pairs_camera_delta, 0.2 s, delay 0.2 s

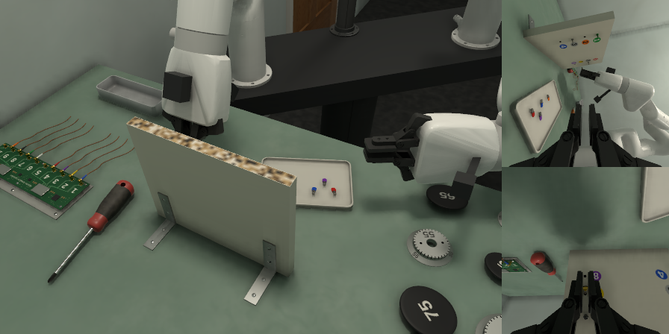R -98 -32 640, -16 92 36, 85 31 -41, 7. L 197 -26 606, -100 3 6, -6 -82 -58, 10. Camera 1339, -6 -70 -71

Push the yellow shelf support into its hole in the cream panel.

R: position x=-8 y=+9 z=-9 rotation rx=-0.6 ry=+0.5 rz=-1.1 grip=-7 | L: position x=+0 y=+0 z=+0
